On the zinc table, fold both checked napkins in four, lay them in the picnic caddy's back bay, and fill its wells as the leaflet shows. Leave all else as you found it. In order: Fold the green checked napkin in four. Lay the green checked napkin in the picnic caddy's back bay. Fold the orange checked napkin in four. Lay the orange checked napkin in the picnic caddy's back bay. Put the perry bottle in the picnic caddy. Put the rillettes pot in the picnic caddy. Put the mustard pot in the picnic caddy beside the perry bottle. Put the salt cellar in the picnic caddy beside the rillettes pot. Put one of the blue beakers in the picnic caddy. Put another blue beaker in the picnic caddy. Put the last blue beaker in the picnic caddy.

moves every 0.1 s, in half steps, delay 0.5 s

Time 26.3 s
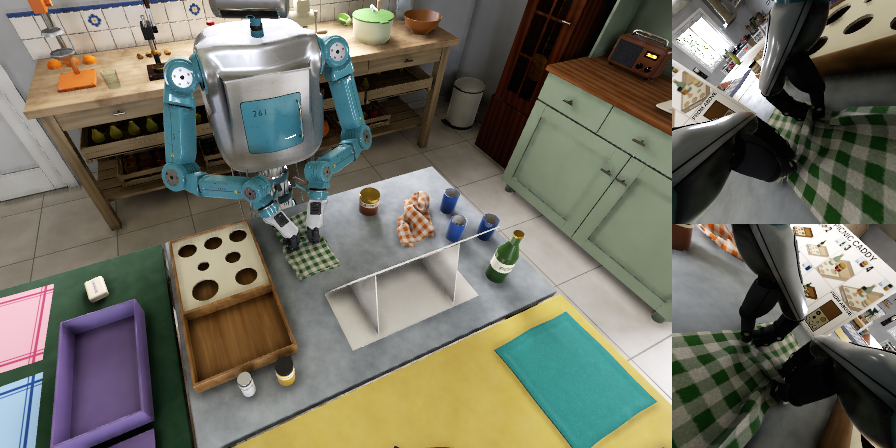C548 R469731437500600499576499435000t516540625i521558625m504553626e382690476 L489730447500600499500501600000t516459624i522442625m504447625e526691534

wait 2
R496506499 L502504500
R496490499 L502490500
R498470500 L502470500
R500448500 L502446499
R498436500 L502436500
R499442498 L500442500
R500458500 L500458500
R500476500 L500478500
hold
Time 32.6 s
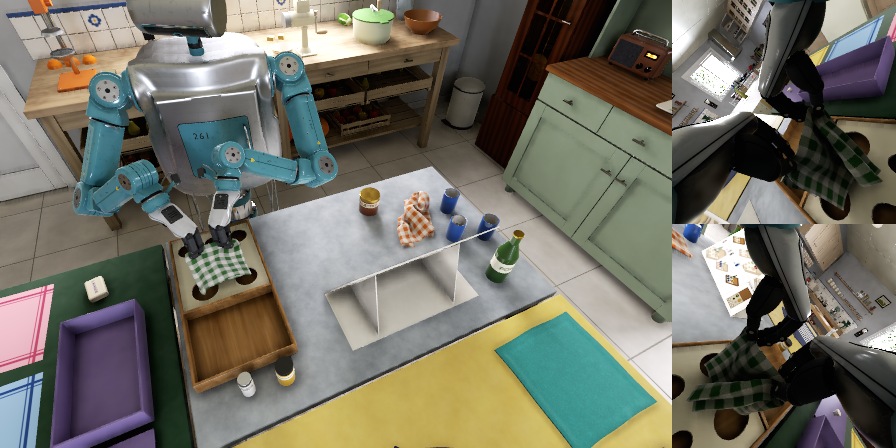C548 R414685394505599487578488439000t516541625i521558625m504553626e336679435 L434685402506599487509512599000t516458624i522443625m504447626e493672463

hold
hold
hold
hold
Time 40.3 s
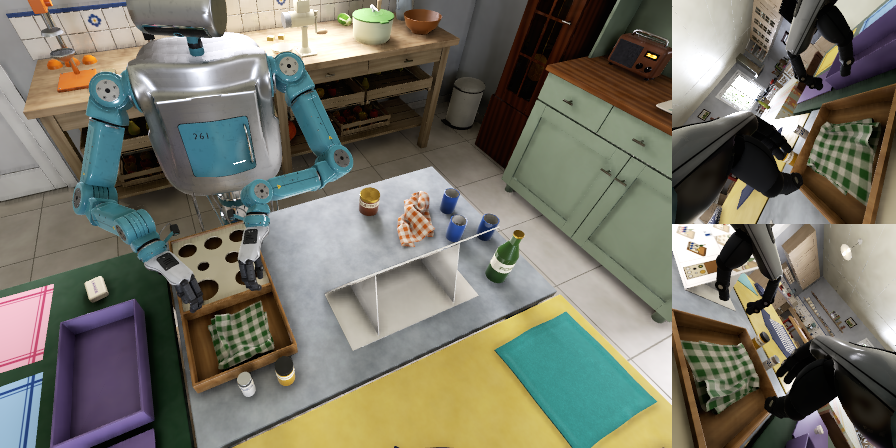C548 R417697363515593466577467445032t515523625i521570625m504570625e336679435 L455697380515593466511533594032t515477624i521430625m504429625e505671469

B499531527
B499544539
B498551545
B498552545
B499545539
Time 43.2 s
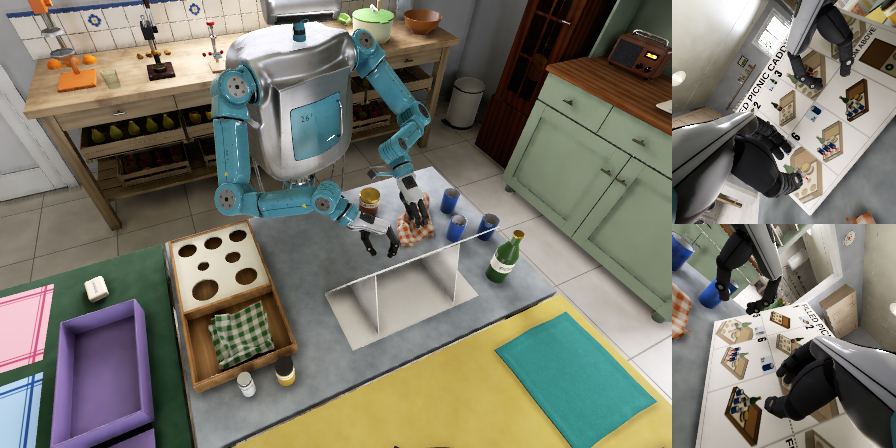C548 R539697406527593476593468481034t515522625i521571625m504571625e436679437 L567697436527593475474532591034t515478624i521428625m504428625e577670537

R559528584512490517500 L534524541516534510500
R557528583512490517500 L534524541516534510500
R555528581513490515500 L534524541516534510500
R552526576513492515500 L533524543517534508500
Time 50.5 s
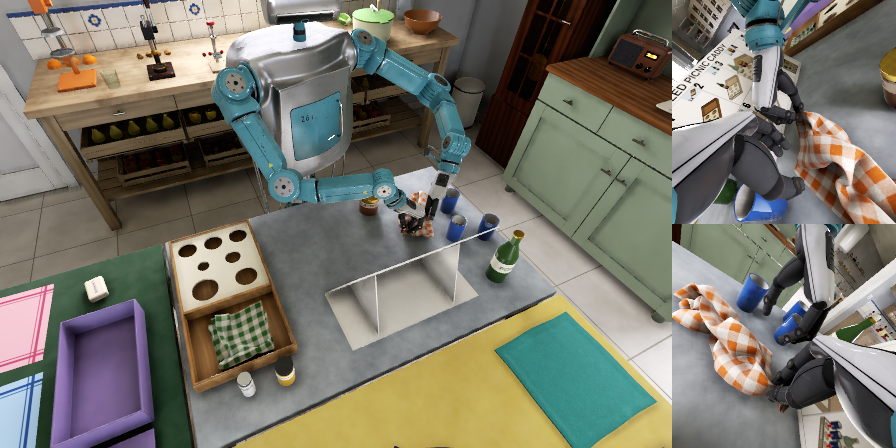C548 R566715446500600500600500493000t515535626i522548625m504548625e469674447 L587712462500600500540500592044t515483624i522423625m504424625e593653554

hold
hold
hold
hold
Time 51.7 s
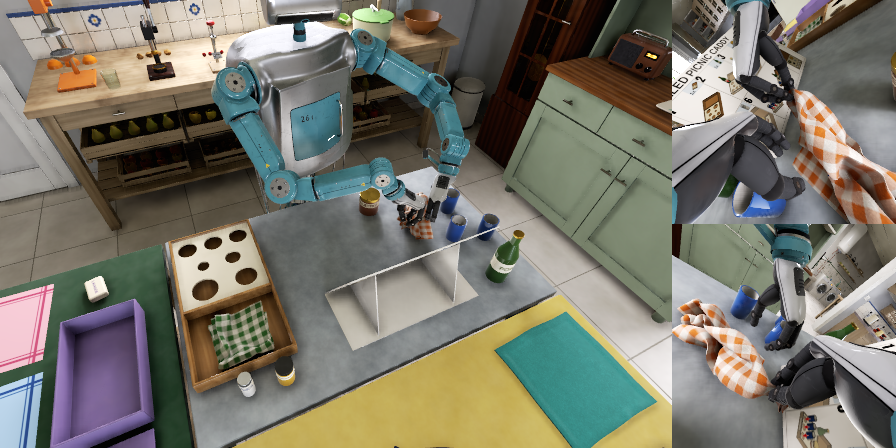C548 R564708445500600500600500493000t515535626i522548625m504548625e469673445 L588715461500600500530499595046t515483624i522423625m504423625e593654553

L478546497
L476536498
L485520501
hold
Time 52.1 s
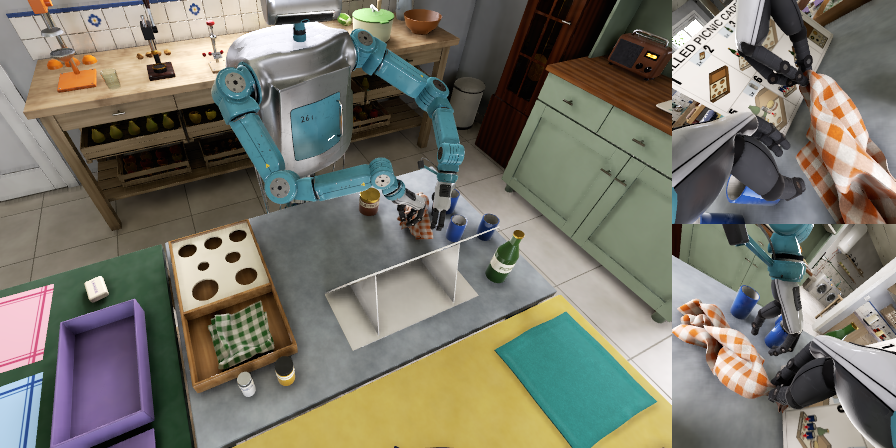C548 R564708445500600500600500493000t515535626i522548625m504548625e469673445 L590721458500600502510498599046t515483624i522423625m504423625e592656551

hold
L500500500
hold
L500502500
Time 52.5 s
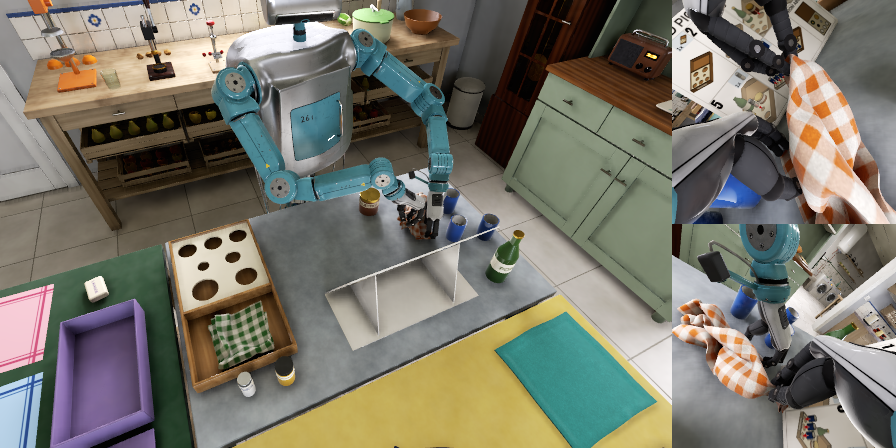C548 R564708445500600500600500493000t515535626i522548625m504548625e469673445 L586730457500600502504498600046t515483624i522423625m504423625e589661549

L500504500
L500506500
L500508500
hold
L500508502i499500500
Li499499500
hold
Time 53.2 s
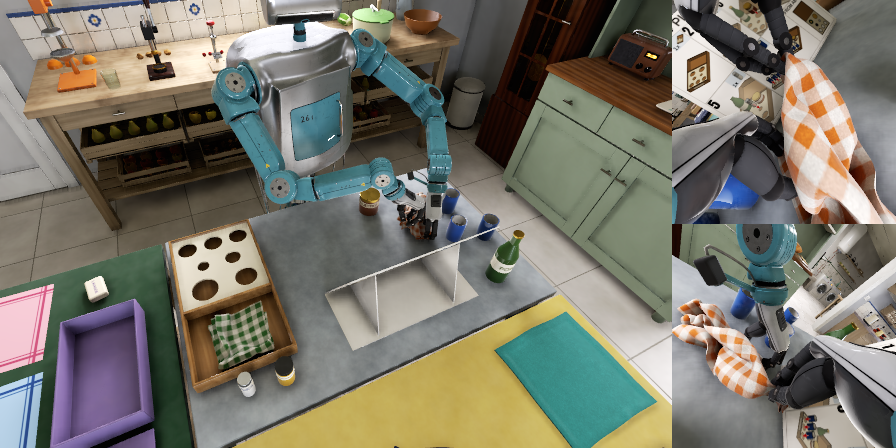C548 R564708445500600500600500493000t515535626i522548625m504548625e469673445 L585730457500600502504498600046t515483624i522423625m504423625e588661549

hold
Lt500495500i500504500m500504500
hold
Li500504500m500505500
Lt500496500i500504500m500504500
Lt500496500i500504500m500504500
Li500504500m500504500
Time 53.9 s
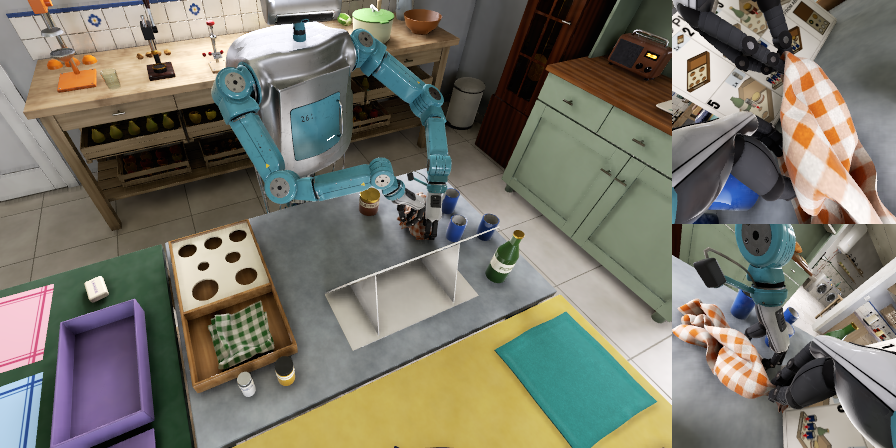C548 R564708445500600500600500493000t515535626i522548625m504548625e469673445 L585730457500600501505499600045t515484624i521423625m504423625e588662549

Lt500496500i500504500m500504500
Lt500496500i500504500m500504500
Lt500496500m500504500
L500508502t500496500i500503500m500504500
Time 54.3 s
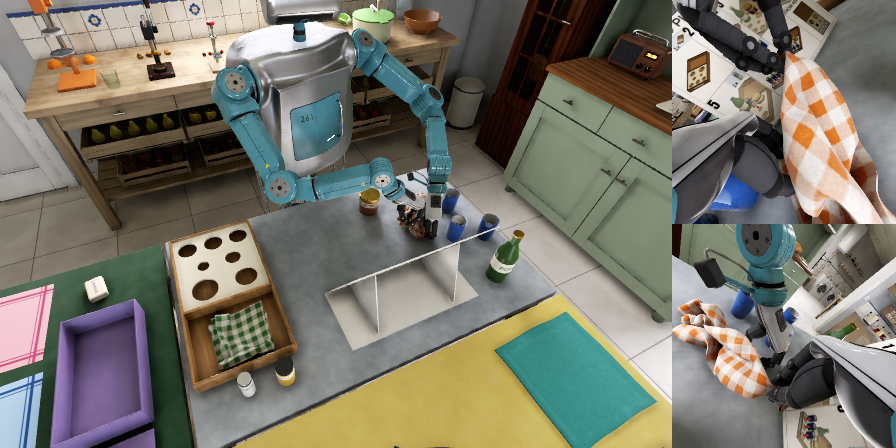C548 R564708445500600500600500493000t515535626i522548625m504548625e469673445 L585731457500600501504499600036t515479624i521427625m504429625e588662549

Lt500496500i501503500m500504500
Lt500496500m500504501
L501510504t500496500i500503501m500504501
Lt500496500i500503501m500504500
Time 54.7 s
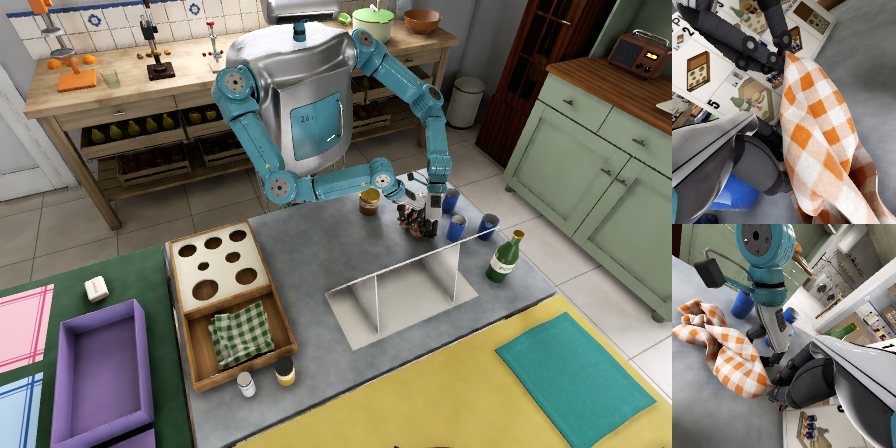C548 R564708445500600500600500493000t515535626i522548625m504548625e469673445 L585731457500600501504499600025t515473624i521433625m504434625e588662549

L499508504t500496500i500503500m500505500
Lt500496500i500505500m500505500
L501510504t500495500i500504500m500505500
Lt500495500i500504500m500505500
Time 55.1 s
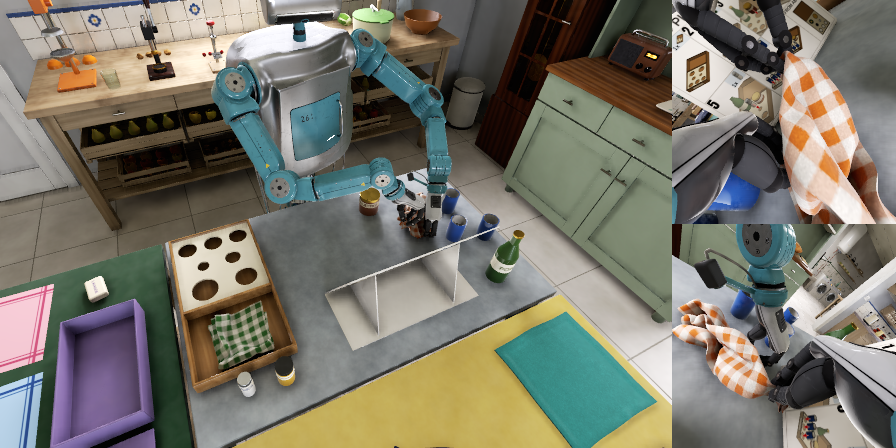C548 R564708445500600500600500493000t515535626i522548625m504548625e469673445 L585731457500600501504499600016t515469624i521436625m504440625e588662549

Lt500494500i500504500m500505500
Lt500494499i500504500m500505500
L500508502t500493500i500504501m500505500
Lt500497499i500505500
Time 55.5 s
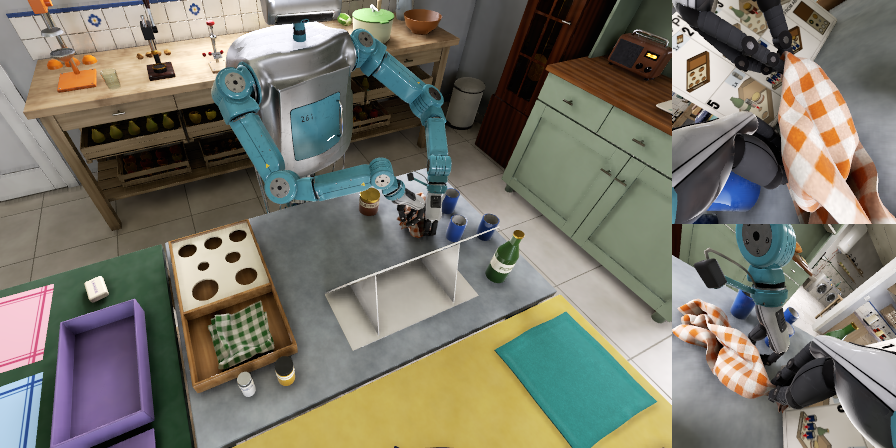C548 R564708445500600500600500493000t515535626i522548625m504548625e469673445 L585731456500600501504499600008t515465624i521440625m504445625e588662549

Li500507499m500500499
Lt500491497i500505498m501503498
Lt500486496i499507497m501505498
Lt501481494i499508496m501506497
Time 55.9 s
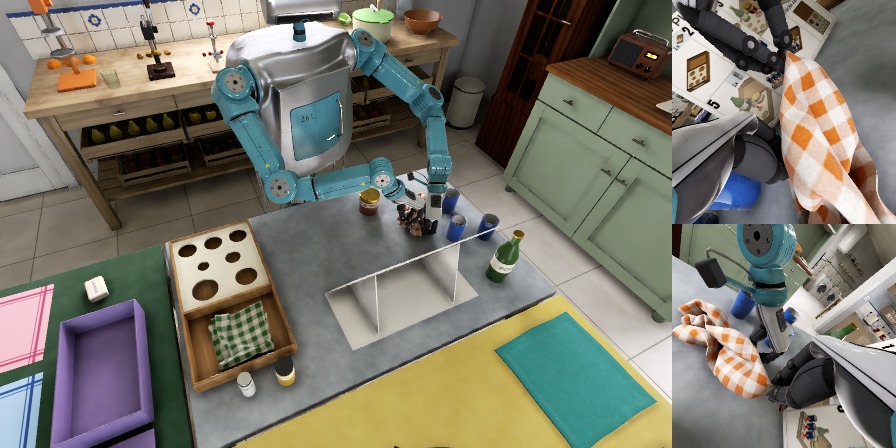C548 R564708445500600500600500493000t515535626i522548625m504548625e469673445 L586730457500600501504499600000t515463625i521445625m504450626e588662549

Lm500506497
Lt501481494
Li499507497
hold
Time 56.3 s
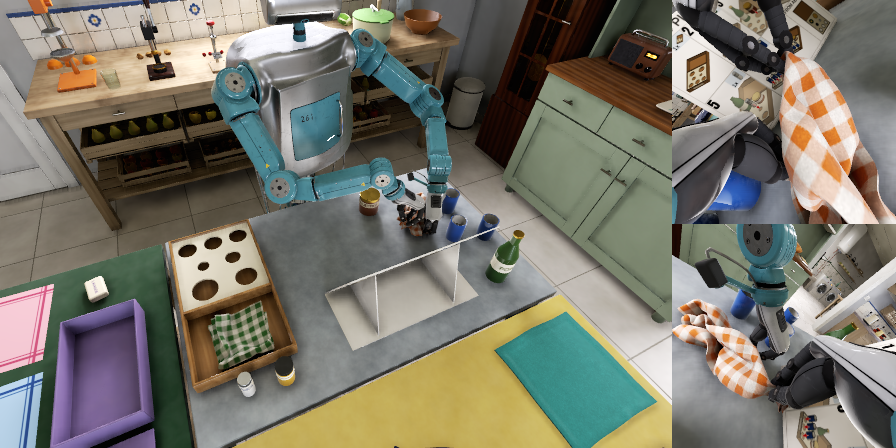C548 R564708445500600500600500493000t515535626i522548625m504548625e469673445 L585730457501600502504498600000t516463625i521450625m504451625e588662549

Lt504484495
hold
L501504504
L505484503i498507497
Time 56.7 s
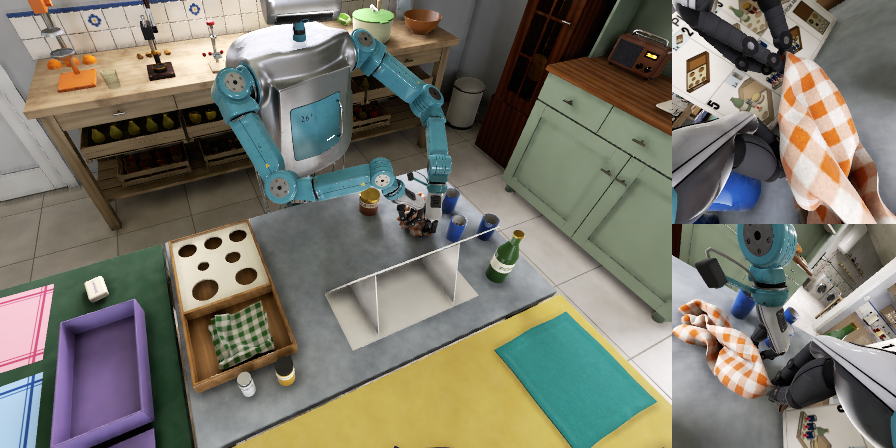C548 R564708445500600500600500493000t515535626i522548625m504548625e469673445 L585731457501600502505498600000t512459625i521452625m504454624e588662549

L509460504
L519432505494502499500
L527418508491508496500
L534410512485514492500
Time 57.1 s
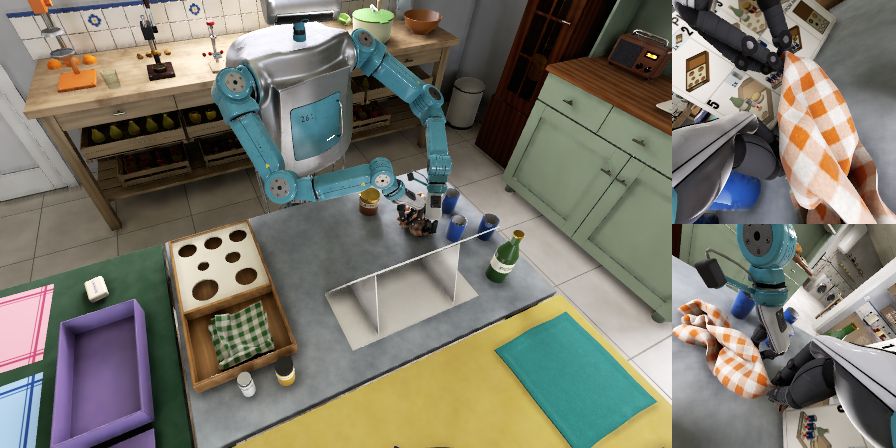C548 R564708445500600500600500493000t515535626i522548625m504548625e469673445 L585730457501600502505498600000t513458625i522452625m504453625e588662549

L538410515479516491500t503501500i501495502m501500500
L534424514481514493500m501498500
L526444510487512495500
L514472503493508496500t503498499i500499500m500500499
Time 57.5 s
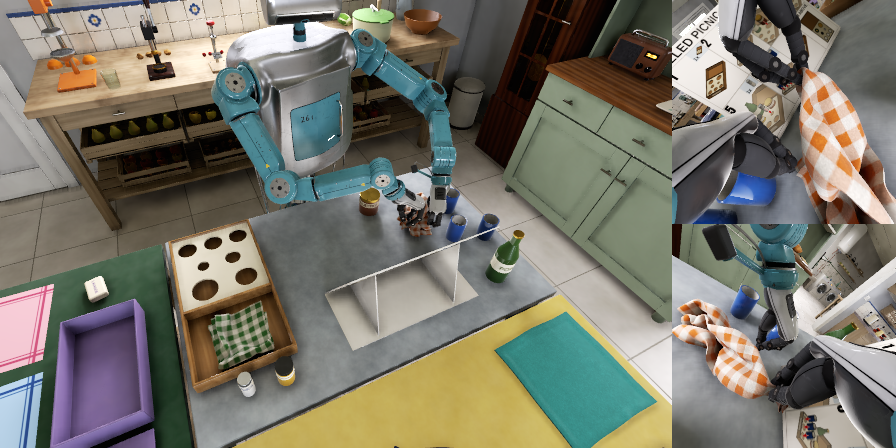C548 R564708445500600500600500493000t515535626i522548625m504548625e469673445 L589718458502600498507501600000t512456624i520455624m503452625e592657553

L504492501i500499500m500500499
hold
Lt502497499
Lm500501500
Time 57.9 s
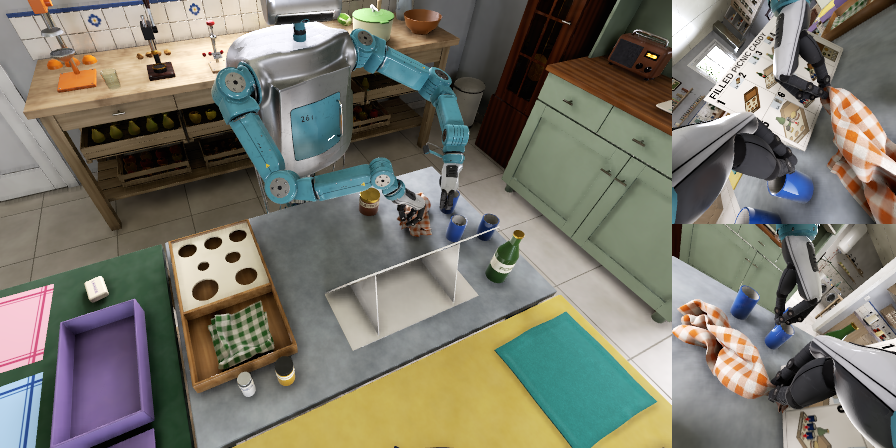C548 R564708445500600500600500493000t515535626i522548625m504548625e469673445 L596703460506599486516513598000t512457624i521452625m504450626e595651560

Li501500500
Lt502498499
hold
Li500499500
Lt501499499m499500500
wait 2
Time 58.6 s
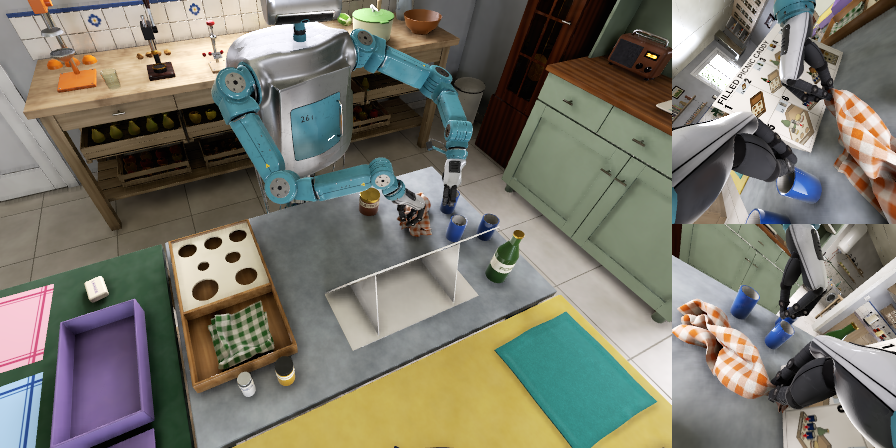C548 R564708445500600500600500493000t515535626i522548625m504548625e469673445 L597701460507598484519514597000t513456623i522451625m504449625e596650562

hold
L492524498505494503500t501501500i501497501m500498500
L486550499513490507500t501512501i501488502m500489501
R500500500 L475578500521486509500t501523501i502479502m500482501e488522471
L471592501522482509500t500524501i500480501m500477501e483528465
L467588500517486508500t500516500i499484499m501485499e480532471
L467576500509492504500t501507500i498492499
L471560501504496501500
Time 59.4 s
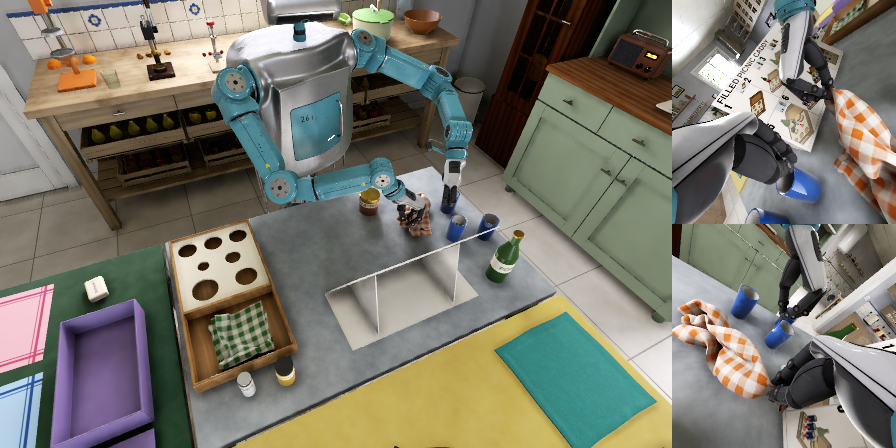C548 R564708445500600500600500493000t515535626i522548625m504548625e469673445 L596704460506599487516512598000t513457623i523448625m503448625e595652560

L475544502
L485524501i500500499
Lt500499500
Lt501499500i499501499m500501500
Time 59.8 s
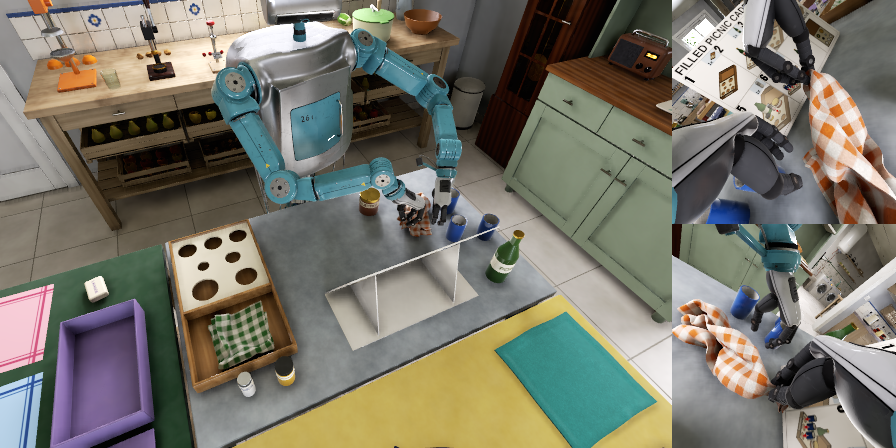C548 R564708445500600500600500493000t515535626i522548625m504548625e469673445 L589722461500600501506499600041t513481624i523426626m503425626e591658554

Li499501500
hold
hold
hold
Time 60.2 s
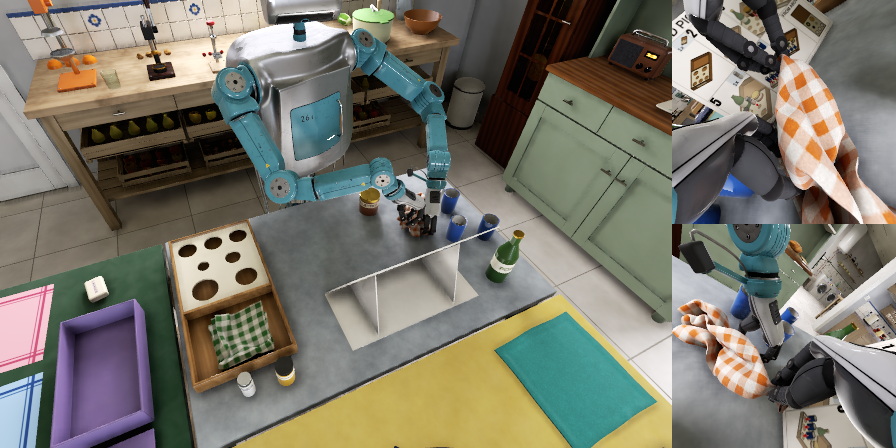C548 R564708445500600500600500493000t515535626i522548625m504548625e469673445 L585730461500600502505498600043t514483624i522424625m504425625e589661553

hold
L500498500
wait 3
L500502500
L500506500
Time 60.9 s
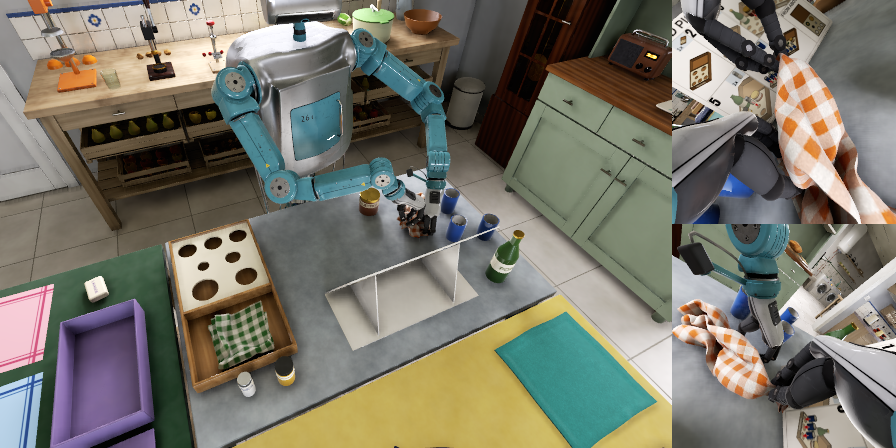C548 R564708445500600500600500493000t515535626i522548625m504548625e469673445 L585730461500600502505498600042t515482624i521425625m504425625e589661553

L500508500
L500510500
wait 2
Lt500498500i500501500m501502500
L499510504t500496500i500504500m500504500
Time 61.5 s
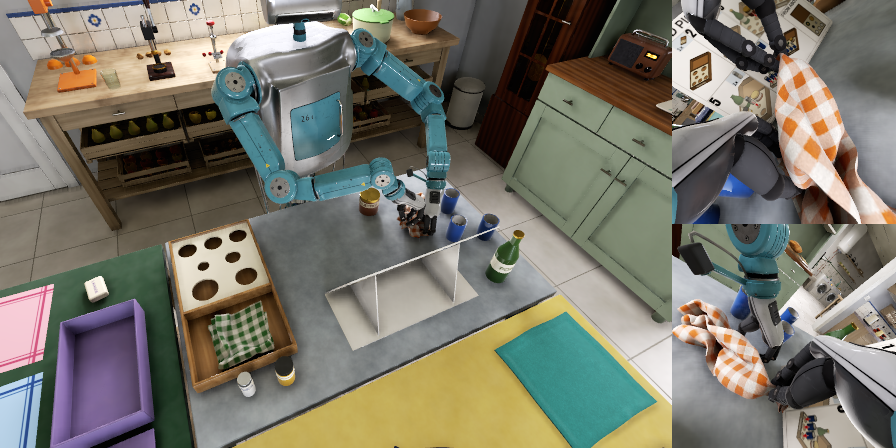C548 R564708445500600500600500493000t515535626i522548625m504548625e469673445 L585730461500600502505498600042t515482624i521425625m504425625e589661553

hold
L501510504t500496500m500504500
Li500503501m500504501
Lt500497501i500503501m500504501
L499512504t500496500i500504500m500504500
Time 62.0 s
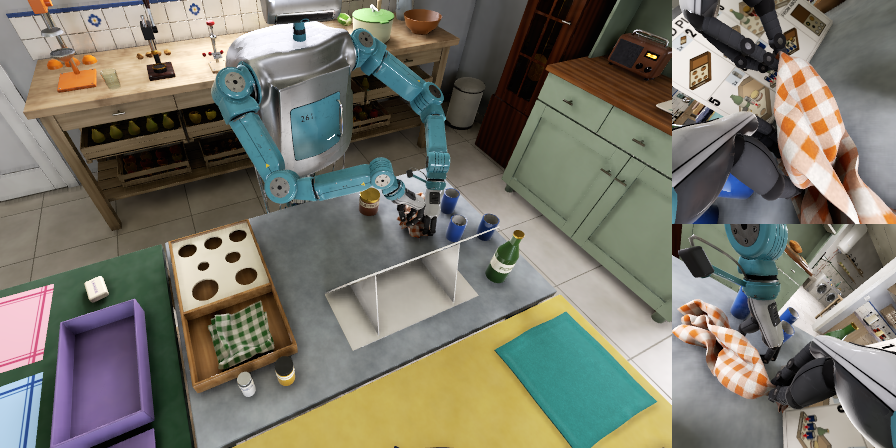C548 R564708445500600500600500493000t515535626i522548625m504548625e469673445 L585731461500600501505499600038t515480624i521427625m504428625e589662553

Lt500496500i500505500m500505500
Lt500495500i500505500m500505500
Lt500495500i500504500m500505500
Lt500495500i500504500m500505500
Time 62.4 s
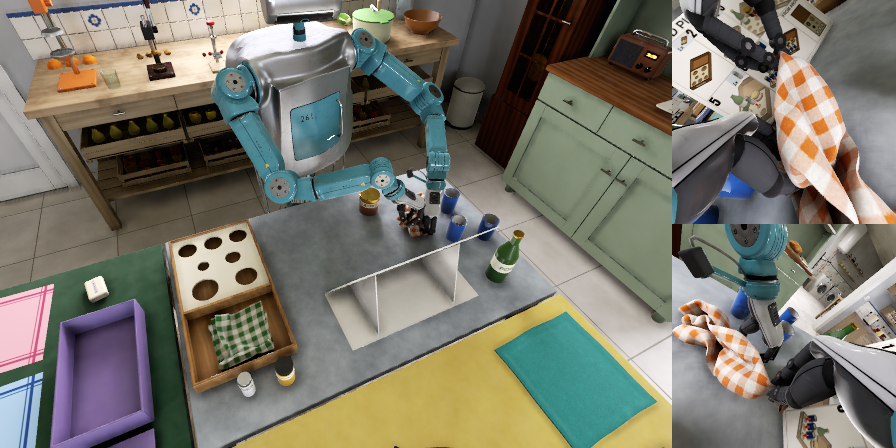C548 R564708445500600500600500493000t515535626i522548625m504548625e469673445 L585731461500600500505500600031t515477624i521431625m504432625e589662553

Lt500495500i500504500m500505500
L499510504t500495500i500504500m500505500
Lt500494499i500504500m500505500
Lt500494499i500504500m500505500
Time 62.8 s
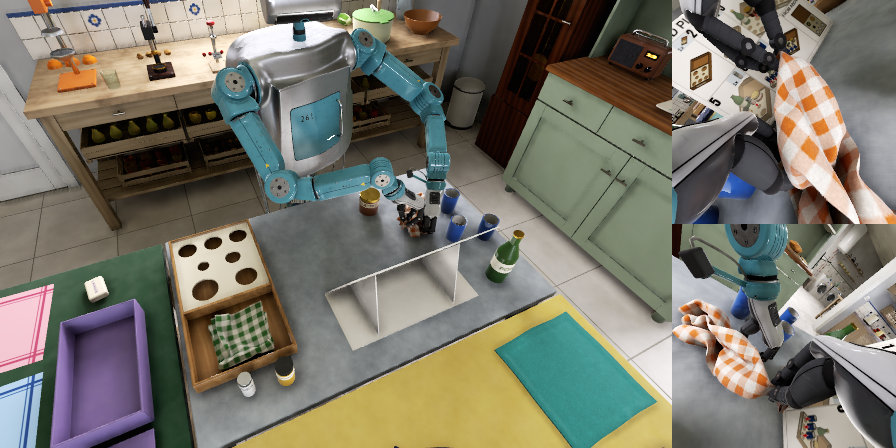C548 R564708445500600500600500493000t515535626i522548625m504548625e469673445 L585731460500600500505500600020t515473624i521436625m504438625e589662553

Lt500494499i500504500m500505500
Lt500496500i500503500m500504500
Lt500496500i500503500m500504500
L499512504t500496500i500503500m500504500
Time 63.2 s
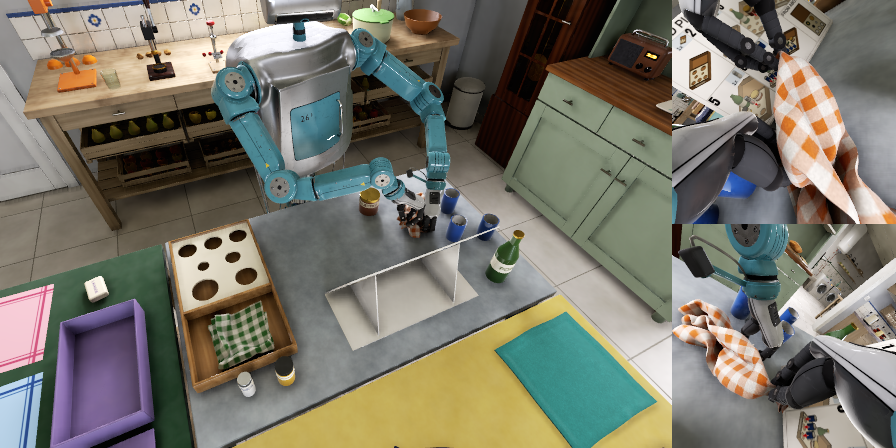C548 R564708445500600500600500493000t515535626i522548625m504548625e469673445 L585731461500600501504499600010t515468625i521442625m504445625e589662553

Li500504500m500503500
Lt500499500i500504500m500501500
L501512506i500505499
Lt500496499i500503499
Lt500490498i500504499m501503499
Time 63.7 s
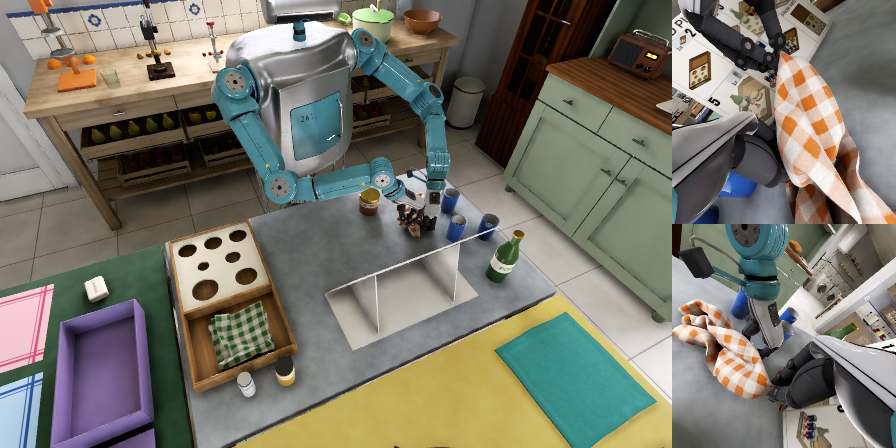C548 R564708445500600500600500493000t515535626i522548625m504548625e469673445 L585731461500600501505499600000t515464624i521446625m504451625e589662553

Lt501486496i499507497m501505498
L499512504t501483494i499509496m501506497
Lt501482494i499510496
L499510504
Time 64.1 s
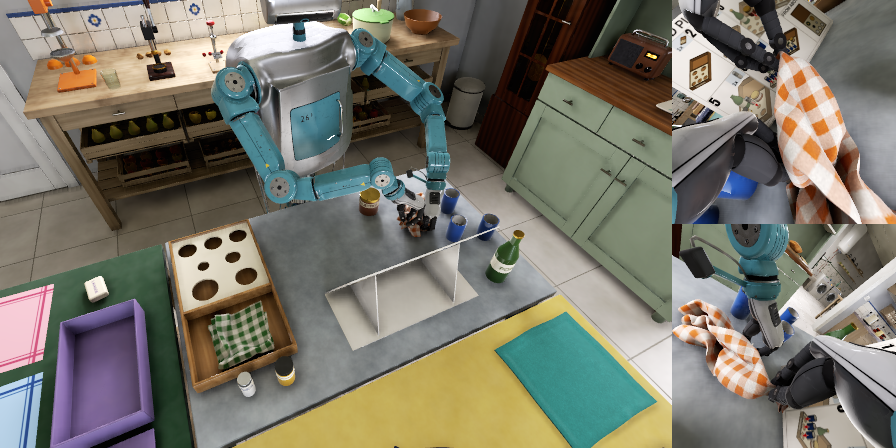C548 R564708445500600500600500493000t515535626i522548625m504548625e469673445 L585730461500600501505499600000t515465625i521449626m504452626e589662553

hold
hold
hold
L501494502
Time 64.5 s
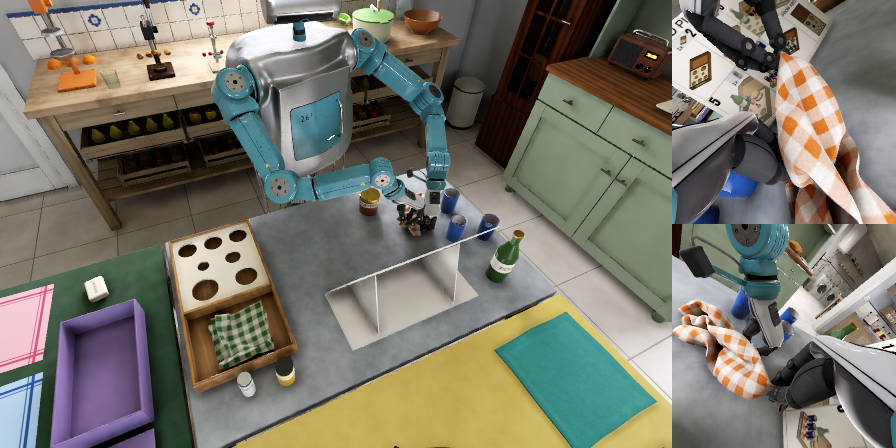C548 R564708445500600500600500493000t515535626i522548625m504548625e469673445 L585730461500600501505499600000t516464625i521449626m505452626e589662553

L505476503
L509458498
L511448498498502500500
L515442499494506499500
L523436499491510496500
L527434500489514495500
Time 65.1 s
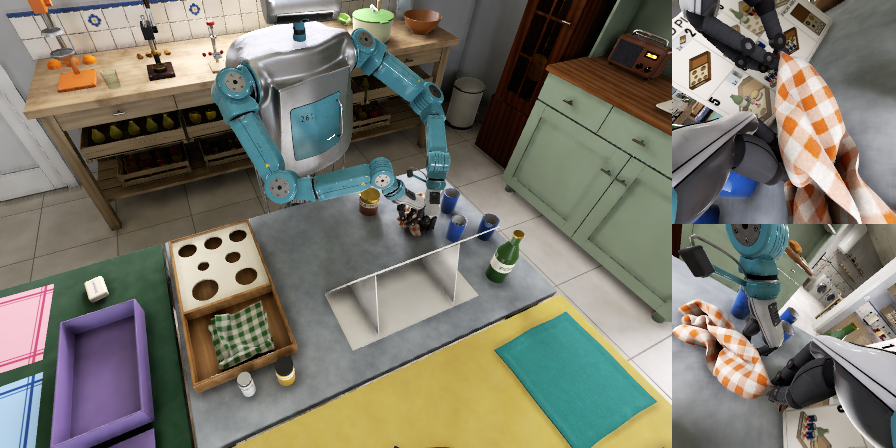C548 R564708445500600500600500493000t515535626i522548625m504548625e469673445 L585729461500600502505498600000t516464625i521449626m505452626e590661554

L527434500487516493500
L522446501487512495500
L518460500491510496500
L510478500
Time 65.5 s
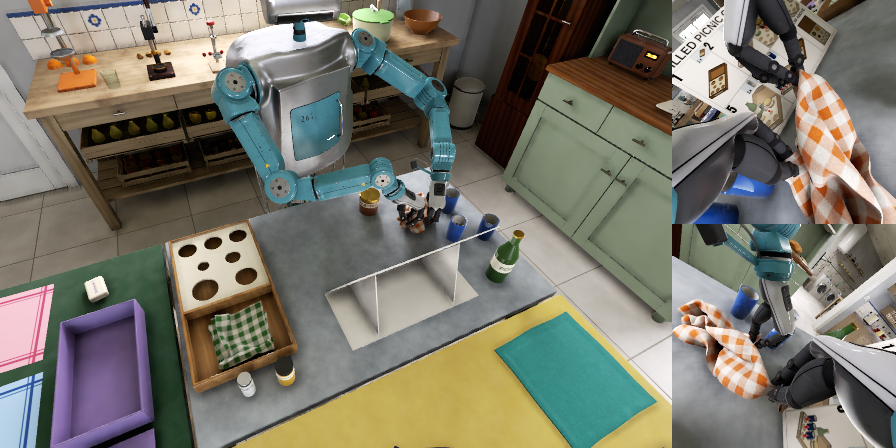C548 R564708445500600500600500493000t515535626i522548625m504548625e469673445 L588720461501600500506500600000t516464625i521449626m505452626e592657555

L504492499498502500500
L500500500
hold
hold
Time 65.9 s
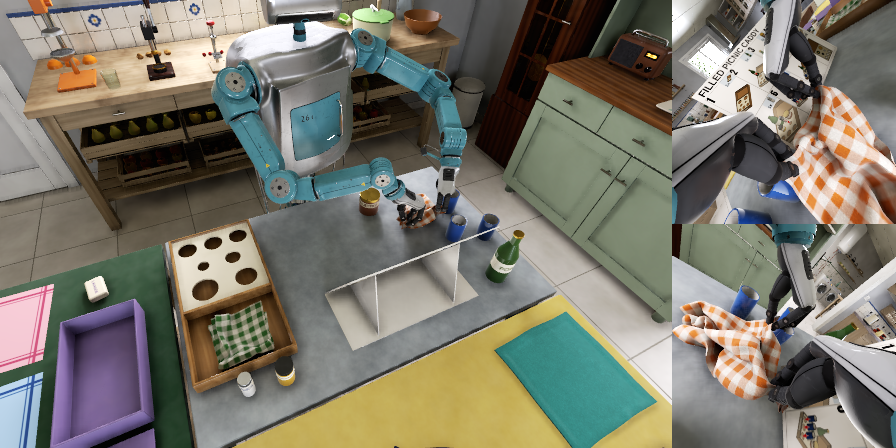C548 R564708445500600500600500493000t515535626i522548625m504548625e469673445 L593707461505599490516509598000t516464625i521449626m505452626e595652560

hold
hold
L500502500
hold
